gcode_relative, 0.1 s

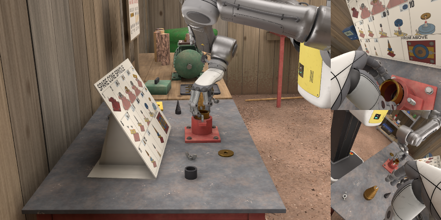R 460 -551 275, 0 0 -100, -16 99 0, 104, tips 9 -10 133, 25 112 135, 6 113 135, -11 113 131. L 451 -74 92, 0 0 -100, -64 -77 0, 43, tips 14 -22 134, 26 -81 135, 7 -81 135, -11 -47 60. Base. Camera 505 1181 474, 6 -96 -29, -100 -5 -3

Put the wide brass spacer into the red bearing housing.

T2 G91 G1 X0.0 Y0.2 Z-2.3 A0.0 B0.0 C0.0 S28.6
